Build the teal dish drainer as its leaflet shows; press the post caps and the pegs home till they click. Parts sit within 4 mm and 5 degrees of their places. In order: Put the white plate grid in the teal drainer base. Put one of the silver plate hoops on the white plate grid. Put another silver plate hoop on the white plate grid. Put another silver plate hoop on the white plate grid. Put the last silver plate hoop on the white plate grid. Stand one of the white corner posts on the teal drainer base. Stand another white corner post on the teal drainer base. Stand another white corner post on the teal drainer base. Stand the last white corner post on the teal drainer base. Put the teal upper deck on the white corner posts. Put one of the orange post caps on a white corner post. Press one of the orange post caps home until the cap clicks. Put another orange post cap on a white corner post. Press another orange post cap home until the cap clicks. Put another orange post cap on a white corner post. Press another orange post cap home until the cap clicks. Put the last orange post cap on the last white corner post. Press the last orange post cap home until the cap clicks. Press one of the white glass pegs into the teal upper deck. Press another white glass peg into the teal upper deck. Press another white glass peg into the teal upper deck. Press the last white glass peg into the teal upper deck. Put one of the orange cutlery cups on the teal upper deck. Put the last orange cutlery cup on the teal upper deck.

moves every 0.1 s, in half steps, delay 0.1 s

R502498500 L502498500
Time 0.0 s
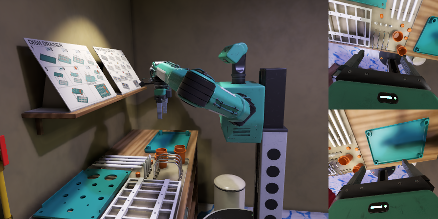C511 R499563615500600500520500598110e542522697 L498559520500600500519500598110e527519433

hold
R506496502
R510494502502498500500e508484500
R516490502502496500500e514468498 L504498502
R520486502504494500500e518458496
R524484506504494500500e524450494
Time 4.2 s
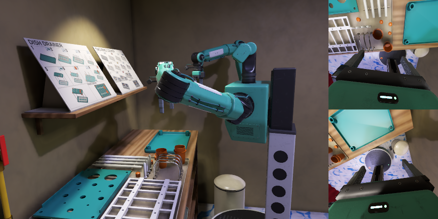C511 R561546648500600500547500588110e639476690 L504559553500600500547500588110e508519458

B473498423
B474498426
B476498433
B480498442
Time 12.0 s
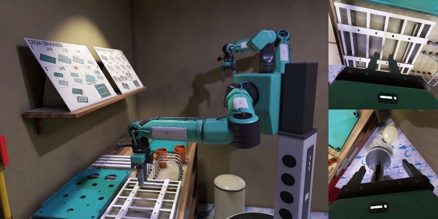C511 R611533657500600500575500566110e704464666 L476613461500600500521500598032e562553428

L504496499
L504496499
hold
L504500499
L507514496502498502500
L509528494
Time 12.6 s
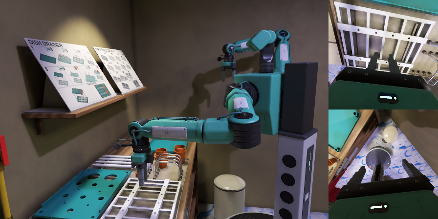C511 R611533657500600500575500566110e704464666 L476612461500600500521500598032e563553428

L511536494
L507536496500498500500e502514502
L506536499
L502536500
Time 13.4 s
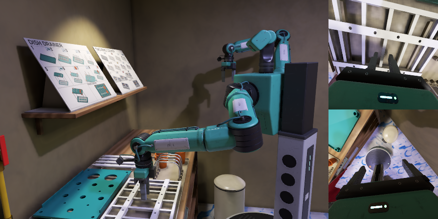C511 R611533657500600500575500566110e704464666 L477628460500600501519499598032e564556428

L502510500
L502502500
hold
L502498500500500500468
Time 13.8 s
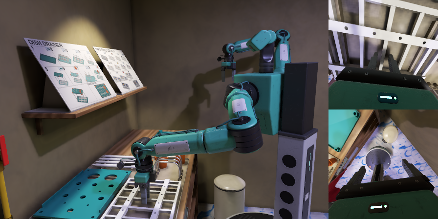C511 R611533657500600500575500566110e704464666 L478631460500600501519499598032e563556428

hold
hold
hold
hold
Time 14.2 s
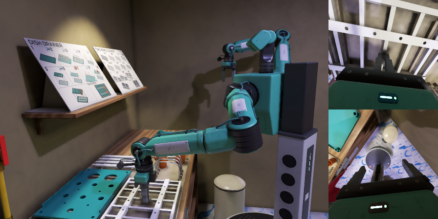C511 R611533657500600500575500566110e704464666 L478631460500600501519499598009e563556428

hold
L502476500e504502499
L502456500e506500499
L503436504
L504422507
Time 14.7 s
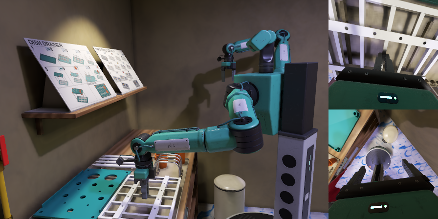C511 R611533657500600500575500566110e704464666 L478626460500600501519499598009e564557428

L504408520e498484498
L503400536e492486500
L506410562e482486502
L513428583e469490506
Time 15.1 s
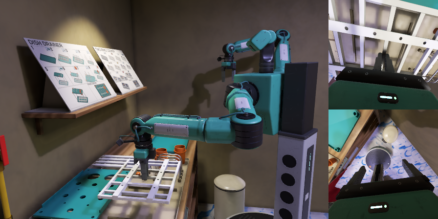C511 R611533657500600500575500566110e704464666 L478607466499600501519499598009e564553427

L516448601e459496510
L518466609502498500500
L521480612
L521488614502498500500
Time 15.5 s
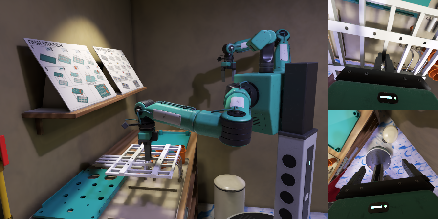C511 R611533657500600500575500566110e704464666 L481597487500600501518499598009e556551429

L521492614500498500500e432496526
L521492614
L519494614
L519496614502498502500
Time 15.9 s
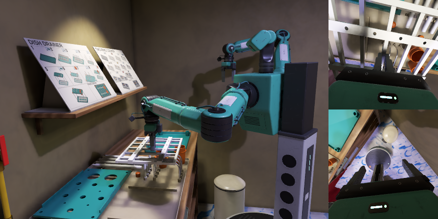C511 R611533657500600500575500566110e704464666 L485596510500600500517500599009e542549434

L521496614
L521496612
L521496612
L521498614502498500500
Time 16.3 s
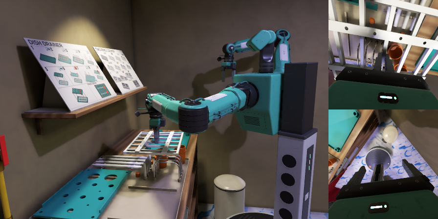C511 R611533657500600500575500566110e704464666 L489596534499600501516499599009e525545445

L521500616
L519500614
L519502613
L521504612e432478608
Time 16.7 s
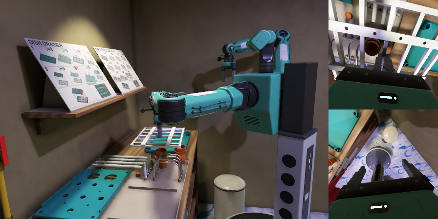C511 R611533658500600500575500566110e704464666 L493596558499600501515499599009e507541463

L521508614e437476613
L519510613
L518516611
L518520611
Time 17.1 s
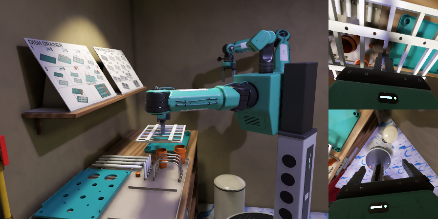C511 R611533658500600500575500566110e704464666 L497599582499600501515499599009e494536486

L520528608500502500500
L518532607500504500500e477500617
L517538605502504502500
L514542599502504502500
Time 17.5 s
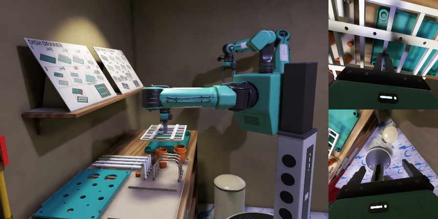C511 R611533658500600500575500566110e704464666 L500605605500600500516500599009e487536511

L514542587500506502500
L511536573
L506526550502504500500
L504516528
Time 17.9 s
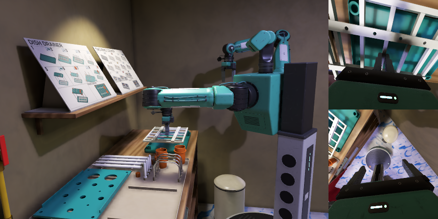C511 R612533658500600500575500566110e704464666 L503614623499600500519500598009e486540531

L501506514
L501502506
hold
hold
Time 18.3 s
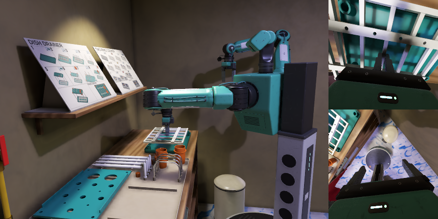C511 R612533658500600500575500566110e704464666 L503616626500600501520499598009e486541535

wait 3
L502496498
L501498496
hold
hold
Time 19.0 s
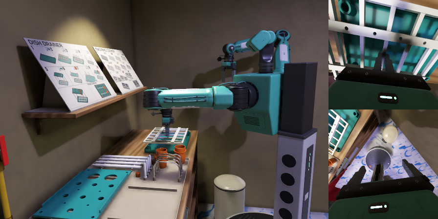C511 R612533658500600500575500566110e704464666 L503616625500600501520499598009e486541535

L502496500
hold
L504498511
L510502531e504496540
L516508550
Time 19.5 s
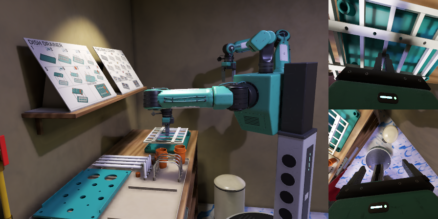C511 R612533657500600500575500566110e704464666 L503616627500600501520499598009e487542536

L518512560
L517518554
L511526534
L507534517
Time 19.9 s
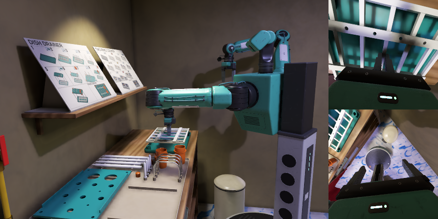C511 R612533658500600500575500566110e704464666 L506620638500600501520499598009e489543548

L503540504
L502536500
L500528498
L502522498498502500500
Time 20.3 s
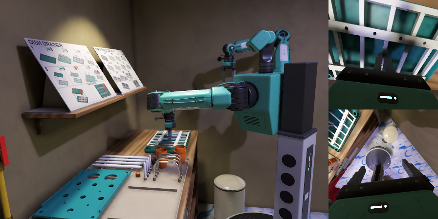C511 R612533658500600500575500566110e704464666 L507628640500600501520499598009e490547551

L502516498
L502514500
L500512498
L502506498
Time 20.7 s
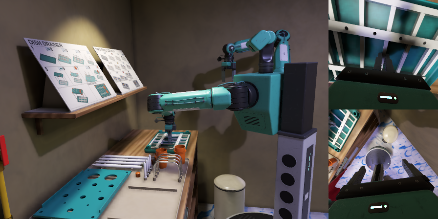C511 R612533658500600500575500566110e704464666 L507632640500600500521500598009e490550552

L502500498
hold
hold
L500498500500500502523
hold
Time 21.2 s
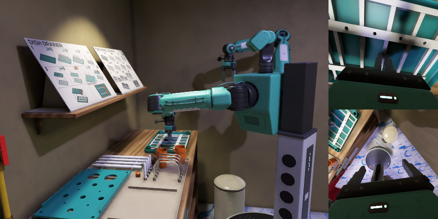C511 R612533658500600500575500566110e704464666 L507633640500600500521500598010e490550552

hold
L502498498
L502488498e500492502
L502470498e498482500
L502452498e497476496
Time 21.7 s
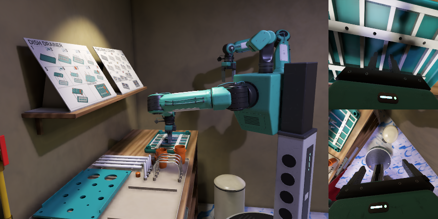C511 R612533658500600500575500566110e704463666 L507632640499600500521500598032e490550552

L501444496e496476493
L500436482e494470479
Re496502501 L501440453e489470453
L499446425500498498497e483474426
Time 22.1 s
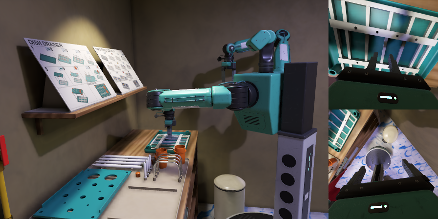C511 R612533658500600500575500566110e704463666 L507622638499600500521500598032e489544549

L499458402500498498500e485480407
L497462394500500500496e489480394
Re495500503 L498472390500500500500e495486393
L500476388
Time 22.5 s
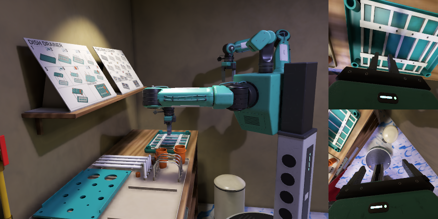C511 R612533658500600500575500566110e704464666 L506612620499600501520499598027e486538530

L498476388
L500482388498500498496
L500480388
L498482388
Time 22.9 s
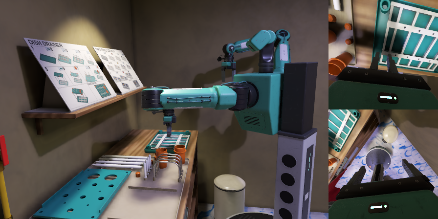C511 R612533658500600500575500566110e704464666 L505608597500600501520499598023e487538506

L498482388
L500484388
L500484388
L500488388500498500497
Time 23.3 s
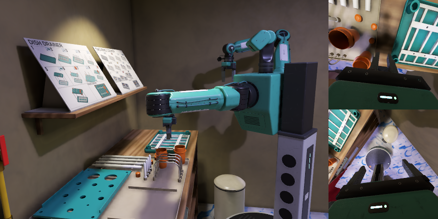C511 R611533657500600500575500566110e704464666 L505605573500600501520499598023e496539481

L500490388
L500494388
L500498388e595520403
L501506396e592522418
